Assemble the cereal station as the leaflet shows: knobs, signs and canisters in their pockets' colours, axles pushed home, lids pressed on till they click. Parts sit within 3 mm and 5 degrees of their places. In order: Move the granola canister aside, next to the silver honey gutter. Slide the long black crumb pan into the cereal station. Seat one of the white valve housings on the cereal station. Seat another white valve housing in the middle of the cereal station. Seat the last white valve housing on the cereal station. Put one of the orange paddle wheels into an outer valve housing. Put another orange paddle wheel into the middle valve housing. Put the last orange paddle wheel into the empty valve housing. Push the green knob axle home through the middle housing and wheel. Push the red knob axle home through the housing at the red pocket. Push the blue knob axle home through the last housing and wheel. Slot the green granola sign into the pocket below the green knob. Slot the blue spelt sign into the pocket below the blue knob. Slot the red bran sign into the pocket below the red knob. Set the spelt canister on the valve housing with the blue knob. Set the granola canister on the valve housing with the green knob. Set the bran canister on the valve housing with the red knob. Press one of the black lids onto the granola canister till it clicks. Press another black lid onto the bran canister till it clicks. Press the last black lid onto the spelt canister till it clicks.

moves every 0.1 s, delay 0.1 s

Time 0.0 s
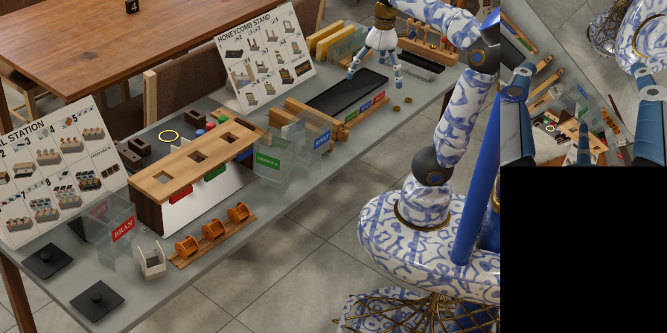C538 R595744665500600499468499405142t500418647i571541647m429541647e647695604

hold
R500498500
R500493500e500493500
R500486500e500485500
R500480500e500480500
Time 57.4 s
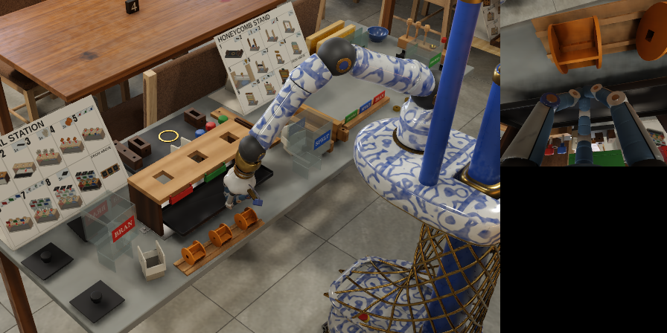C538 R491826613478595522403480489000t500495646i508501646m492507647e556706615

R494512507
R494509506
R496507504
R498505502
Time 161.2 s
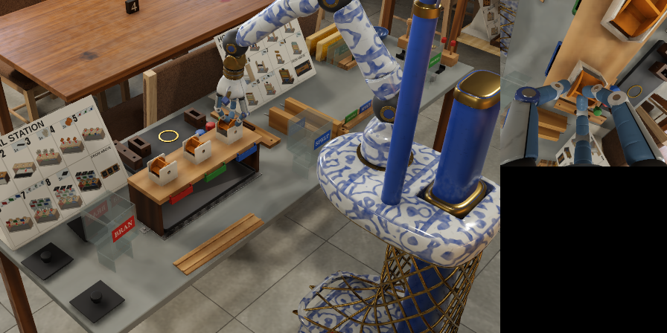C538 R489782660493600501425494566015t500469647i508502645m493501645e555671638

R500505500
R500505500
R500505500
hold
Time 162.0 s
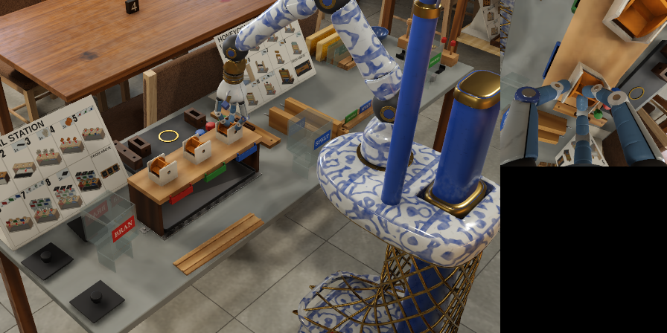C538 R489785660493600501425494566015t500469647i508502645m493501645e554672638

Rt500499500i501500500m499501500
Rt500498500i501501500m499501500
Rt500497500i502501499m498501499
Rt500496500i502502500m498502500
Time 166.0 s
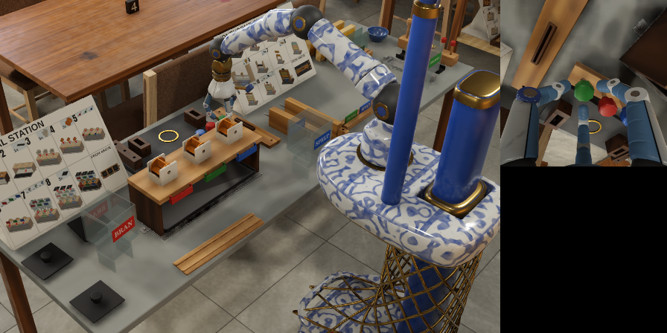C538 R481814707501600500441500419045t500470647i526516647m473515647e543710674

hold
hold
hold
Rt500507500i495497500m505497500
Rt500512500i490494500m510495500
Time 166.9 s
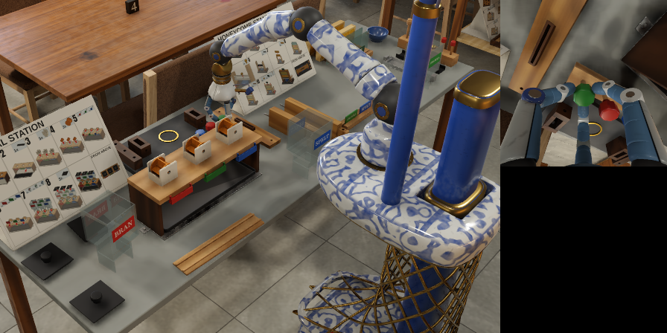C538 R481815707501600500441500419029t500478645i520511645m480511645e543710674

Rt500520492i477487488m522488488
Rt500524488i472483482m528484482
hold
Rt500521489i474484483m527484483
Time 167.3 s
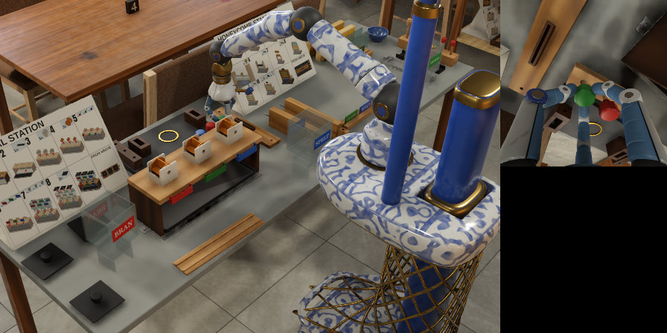C538 R481815707501600500441500419027t500481646i519511646m481512646e543710674

Rt500520490i474485484m526484484
Ri475485485m525485485
hold
R500494500t500519490
R500483500t500519491i476486486
R500470500m524485486
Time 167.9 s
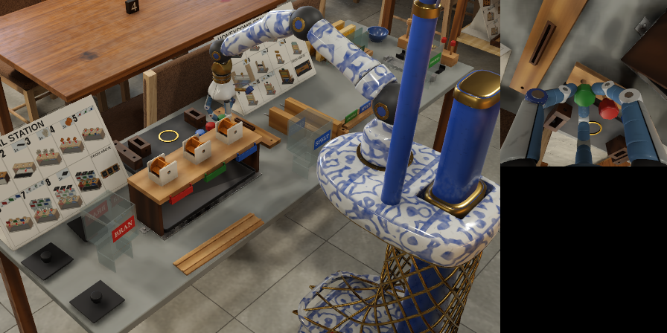C538 R481812707501600500441500419027t500480646i519511646m481511646e544708674

R501458500
R501447498500498500500
R501440496500495500500
R502438492500490500500
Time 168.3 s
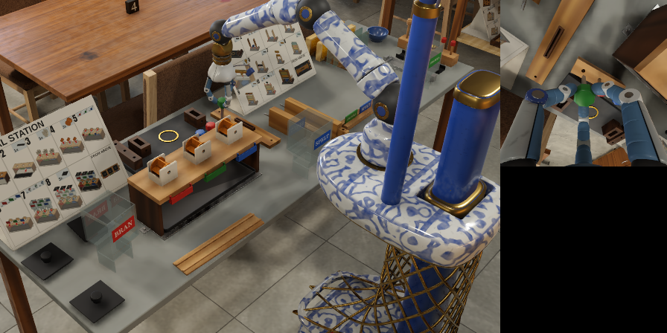C538 R481791706500600500444500417027t500480646i519511646m481511646e548697670

R503437486500482500500
R505441478499475499500
R507447469499471499500
R508456459500469499500t500518491i477486487
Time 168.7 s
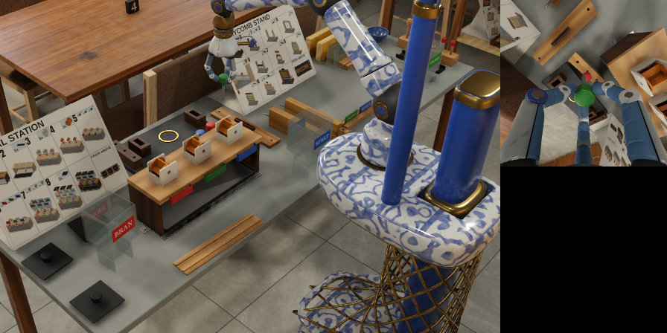C538 R483766698499600500474500404027t500480646i519511646m481511646e556684664

R510466449500467499500
R511477442499466499500m523486487
R511487438499465499500
R510496437499466499500
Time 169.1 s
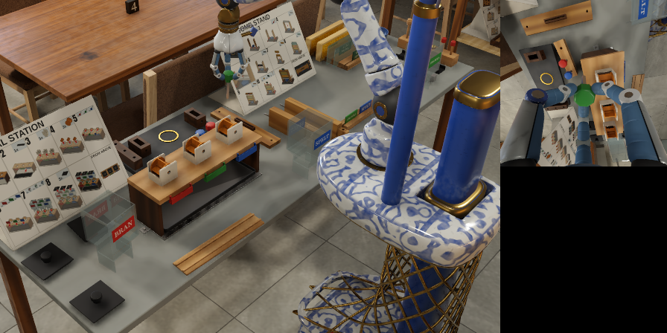C538 R488755674499600501522501402027t500480646i519511646m481511646e565672654

R509505436500467499500
R508513438500469499500
R507520440499472499500
R506525443502478501500
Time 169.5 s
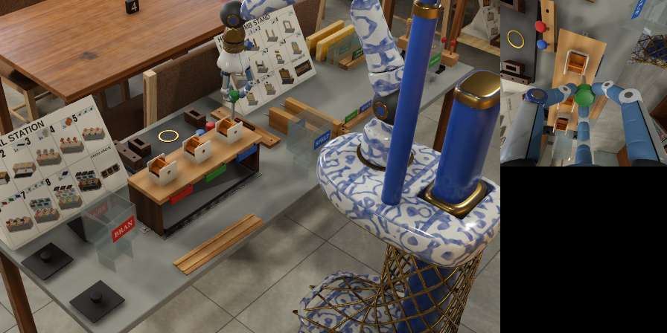C538 R492760648500600501562501422027t500480646i519511646m481511646e568667646

R505528447507486506500
R504526455514493513500
R504523464520497521500
R504519472523499525500i478487487
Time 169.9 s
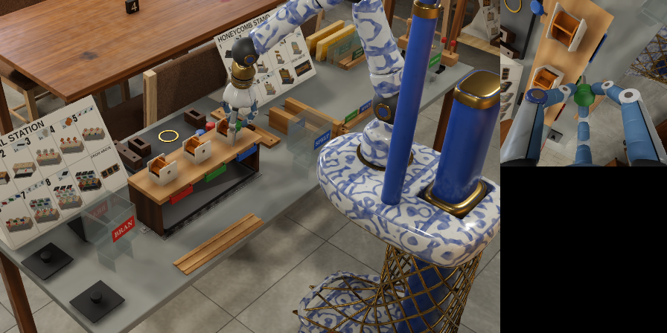C538 R494772630482596520570527434027t500480646i519511646m481511646e570663632

R504516475523500525500
R502516477523500525500
R500518478524500527500
R499519477525499530500
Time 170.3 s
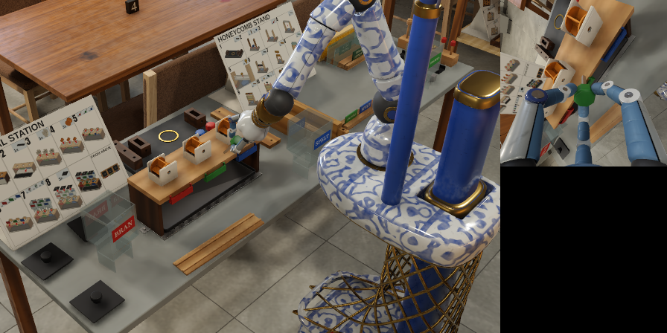C538 R495779622451572550553570451027t500480646i519511646m480511646e561666619

R499521476526499531500
R499523475527500530500
R500525476526500528500
R500525479524500525500e468584428
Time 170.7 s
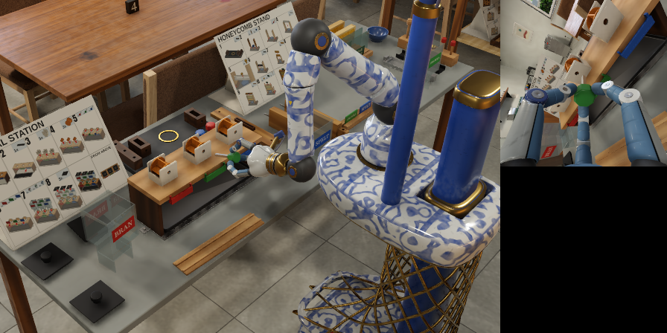C538 R495787613430525567518597483027t500480646i519511646m480511646e534693595

R496519489517499518500e489563443
R490511499509499510500e500533467
R487506509504500504500e500514488
R487502512
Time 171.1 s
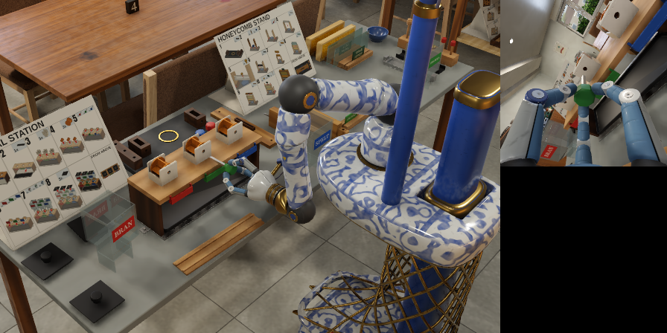C538 R491792611428500569500600500027t500480646i519511646m480511646e532711579

R492500509
R497499504
hold
hold
hold
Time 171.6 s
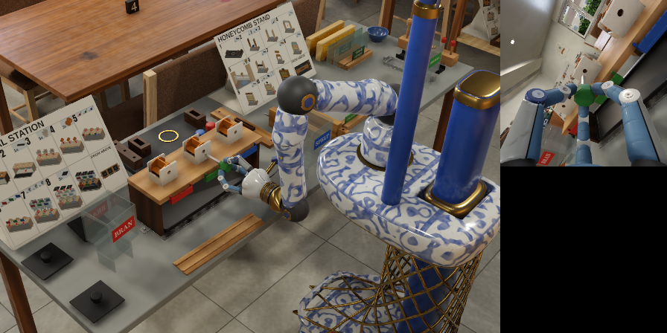C538 R489792614428500569500600500027t500480646i519511646m480511646e531711580

R499500502500501501500
R498500504500502501500
R498500505499502501500
R498500505499502501500
R498500505500502501500
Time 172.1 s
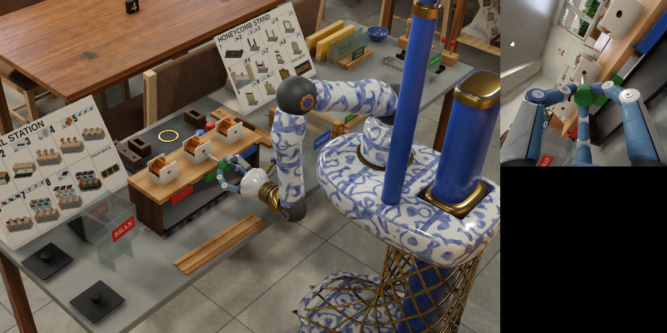C538 R488792615429500571499600499027t500480646i519511646m480511646e530711581

R497500504
R496499504
R496499504
R496500505
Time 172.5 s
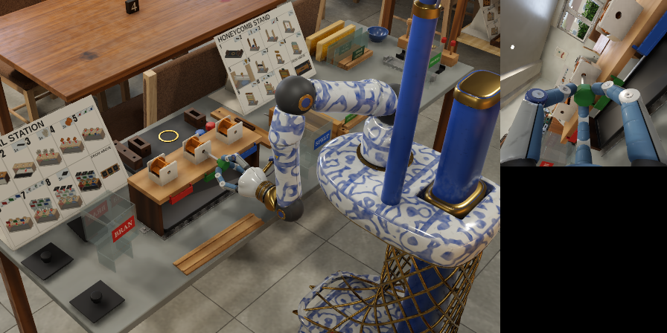C538 R487792617430499572498600500027t500480646i519511646m480511646e530711582

R496500504
R496499504
R496499504
R496500504
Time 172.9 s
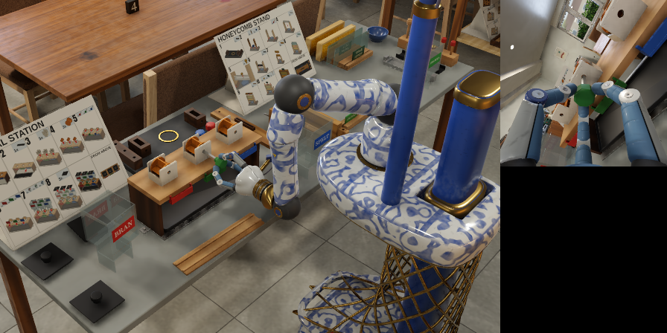C538 R485792619430499572498600500027t500480646i519511646m480511646e529711583

R496500504
R496500504
R497499504
R497499504
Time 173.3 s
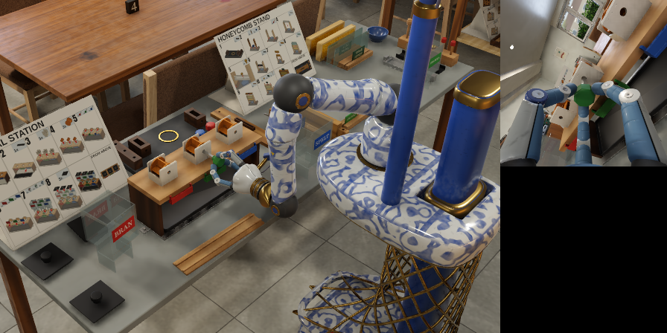C538 R483792620430499572498600500027t500480646i519511646m480511646e529711584

R496500504
R496500504
R496500504
R496499504
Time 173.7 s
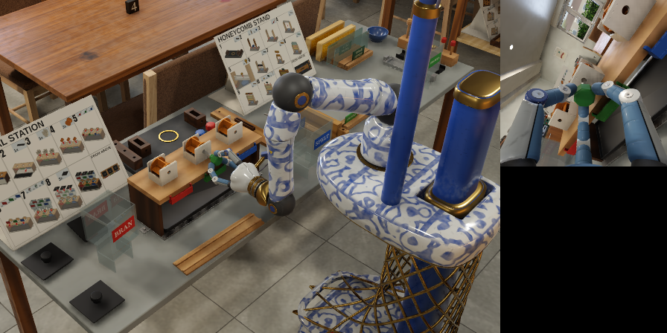C538 R482792622430499572498600500027t500480646i519511646m480511646e528711585

R496499504
R496500504
R496500504
R496500504
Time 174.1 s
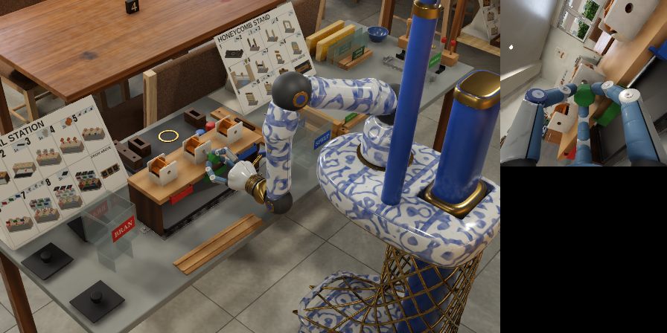C538 R480792624430499572498600500027t500480646i519511646m480511646e528711586

R496499504
R496499504
R496499504
R496500504
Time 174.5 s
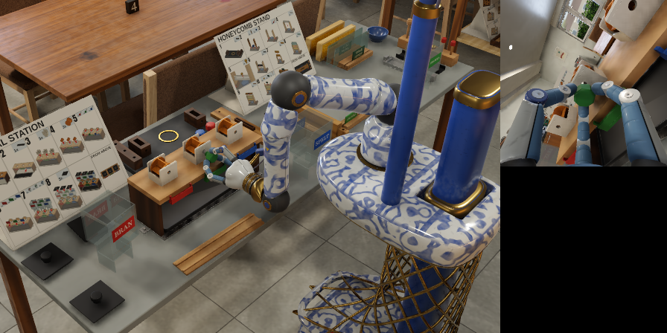C538 R478792625430499572498600500027t500480646i519511646m480511646e527711587

R497500504
R497500504
R496499504
R496499504
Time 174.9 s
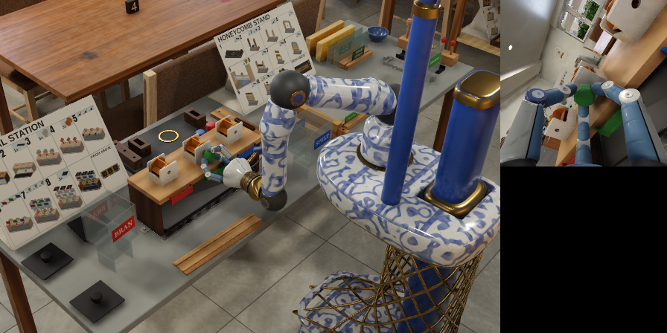C538 R476792627430499572498600500027t500480646i519511646m480511646e527711588

R496500503
hold
R500500500
hold
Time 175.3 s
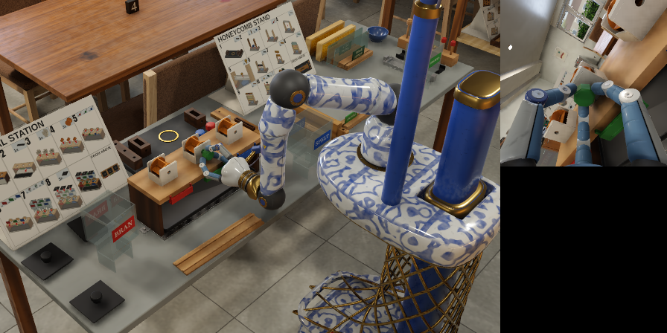C538 R475792627430499572498600500027t500480646i519511646m481511646e527711588

hold
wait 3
R500499501t500514494i483490491m518490490
Rt500505498i494496497m507496497
R500498501t500499500i501500500m499500500
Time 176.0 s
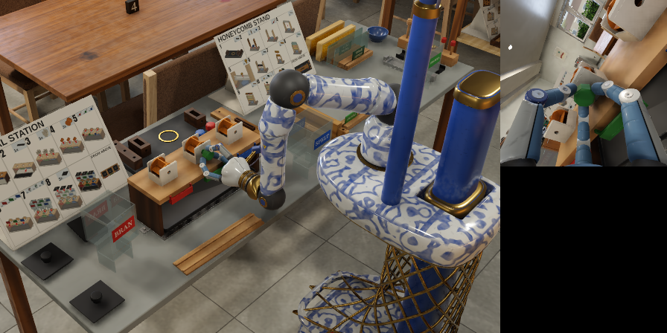C538 R476792627430499572498600499027t500480646i519511646m480511646e527711588

Rt500499500i501501500m499500500
Rt500498500i501501500m499501500
R500498500t500498500i501501500m498501500
Rt500493500i505502500m495503500
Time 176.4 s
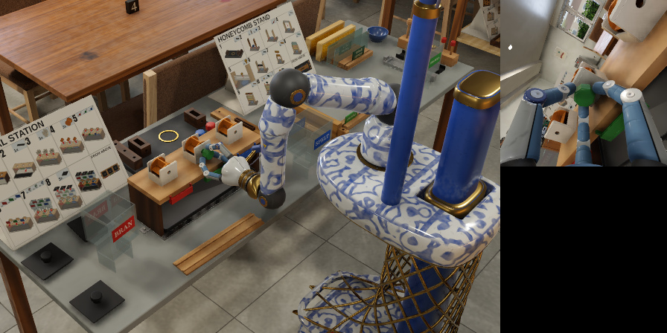C538 R476792628430499572498600499032t500478646i521513646m478512646e527711588

R500498500t500488500i511506500m489506500
hold
Rt500493500i506503500m495503500
hold
